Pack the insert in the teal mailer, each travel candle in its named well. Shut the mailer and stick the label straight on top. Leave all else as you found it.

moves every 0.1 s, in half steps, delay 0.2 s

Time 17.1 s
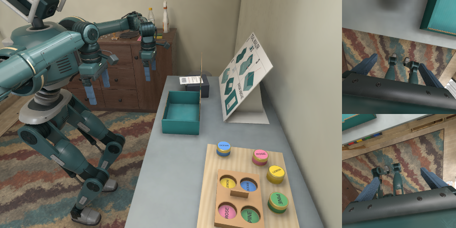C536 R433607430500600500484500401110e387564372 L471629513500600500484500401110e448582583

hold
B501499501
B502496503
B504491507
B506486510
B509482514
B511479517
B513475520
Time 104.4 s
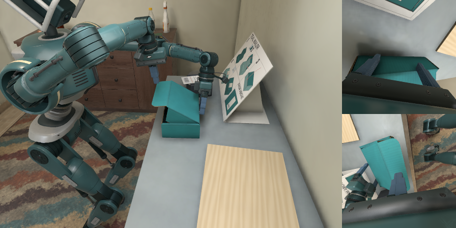C536 R482610457514599499402514511000e448548387 L527648460486594468492466406097e479598527

R503500477500506500500 L504500471500504500500 B497503511
R505500483 L503500477500504500500 B497502509
R502500487500502500500 L502500481 B498502507
R500500492 B498501505
L501500496
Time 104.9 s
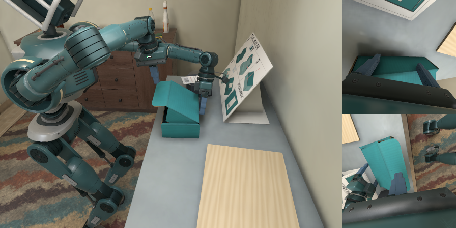C536 R482610457514599498402514511000e448548388 L527648460486594468492466406097e475597522

hold
hold
hold
hold
R501526496499496494500
R505554493498492490500
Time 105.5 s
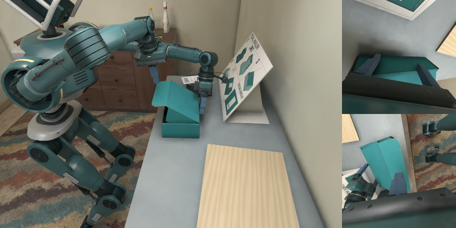C536 R481610457514599498402514511000e448548388 L527648460486594467492466406097e474597522

R501562494498494490500
R495556497500496490500
R491550497500498488500
R490550500500500490500
R488550500498500490500
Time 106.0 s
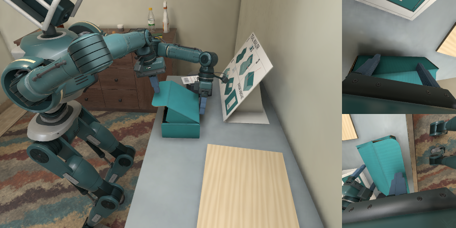C536 R481622456521598498402521506000e450552386 L527648460486594467492466406097e474597522

R486548500498500488500
R484546501500500486500
R484546501500500486500e507502517
R486544500500500486500
R492540501498500486500
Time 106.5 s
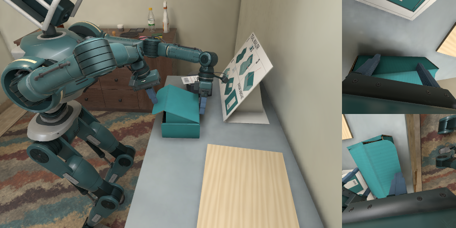C536 R478633456530595498405530506000e452555388 L527648460486594467492466406097e474597522

R498538500500500488500
R506534499500500486500
R512530498499502484500
R518526497497502482500
R526516497498500480500
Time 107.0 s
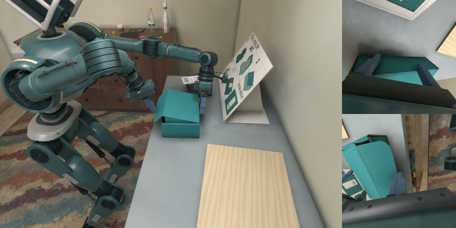C536 R476645457543590498410543506000e454557392 L527648460486594467492466406097e474597522

R530508497499500482500
R522502498
R510500498499500496500
hold
hold
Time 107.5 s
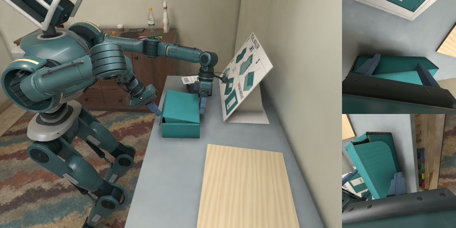C536 R481648456555583497417555505000e456560396 L527648460486594467492466406097e474597522

R504488499
R506478501
R508472501
R508474501
R510474500
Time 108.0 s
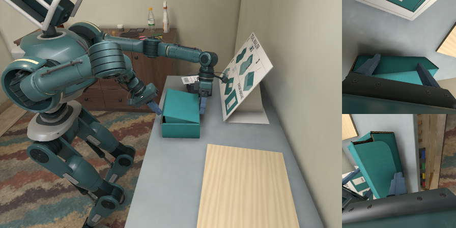C536 R482646456556583497417556505000e456559395 L527648460486594467493466406097e474597522

R508474501e489478496
R508474501
R510474500
R514474500
R516476499
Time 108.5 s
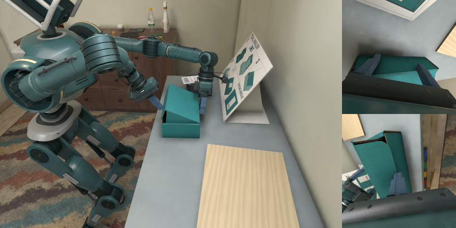C536 R484640456556583496417556505000e453554394 L527648460486594467493466406097e474597522

R520480498
R522486500
R516492499
hold
hold
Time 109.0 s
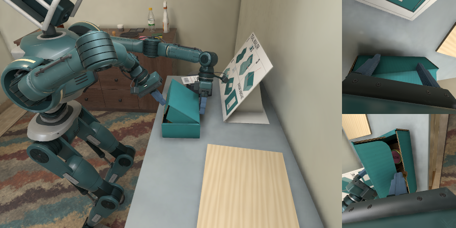C536 R488634456556583496417556505000e452552392 L527648460487594467493466406097e474597522

hold
R484486503501500508500
R466470504500500514500
R460456503502500520500
R466452502502500522510
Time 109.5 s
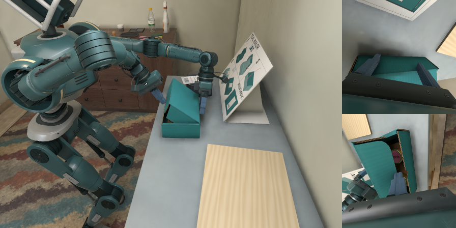C536 R486632456553585497415553505000e451551391 L527648460486594467493466406097e474597522

R480444502503500528508
R494444501502500536540
R520460500504500544536
R543484500505500550540
R548498497504498546540
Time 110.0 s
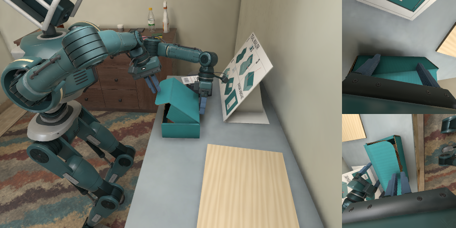C536 R481618456530595498405530506015e447548386 L527648460486594467493466406097e474597522

R538500499502498534539
R522498498501500518500
hold
hold
hold
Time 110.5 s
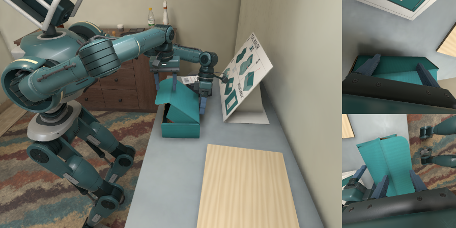C536 R491617456500600500400500507060e453556390 L527648460486594467492466406097e474597522

R502516502500500502500e503502504
R502530502501500504500
R502530500500500502500
R500520500499500494500
R498514500500500486500
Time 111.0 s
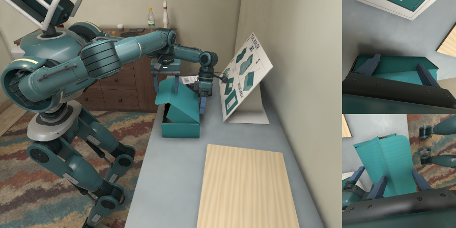C536 R491621456498600500400498507067e454557391 L527648460486594467492466406097e474597522

R498512500499500482497
R502510500498500480500
R506510499498500476497
R508514499498500468500
R510516498497500462495
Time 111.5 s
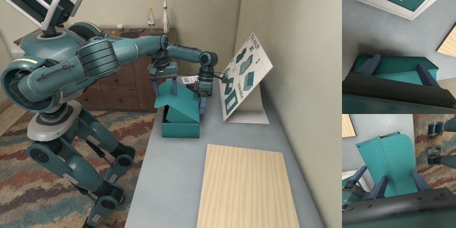C536 R491625456513599499401513506062e453556389 L527648460486594467492466406097e474597522

R512518498497500458500
R514518498497502458493
R516518497497502458500
R516516497497500460495
R514512498496500466500e502492522
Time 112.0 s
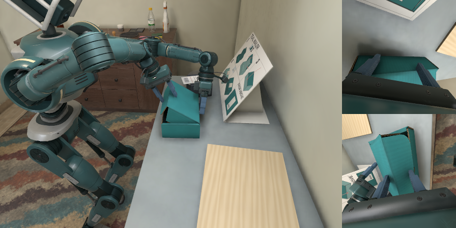C536 R493629456546589497412546506051e451552389 L527648460486594467493466406097e474597522

R512508500497500474500
R508504501500500486500
hold
hold
R498512498498502502492
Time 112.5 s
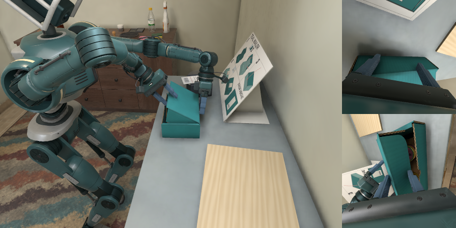C536 R495631456565576496424565505046e451550393 L527648460486594467493466406097e474597522

R490524500499502506490
R486526500500500514500
R488520500502500522500
R492510499503500528500
R494506499501500530504 L501498504
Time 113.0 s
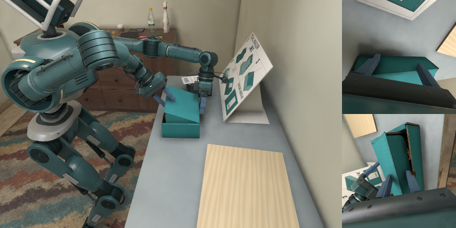C536 R493635456560580496420560505038e452552393 L527648460486594467492466406097e474597522

R494504499502500534500 L506484521
R494502501503500540507 L509466541500498498496
R490506502504500546500 L510442555497496492500
R488510502504500546505 L508426555494498487496
R486520502503500540500 L504430546494500487500
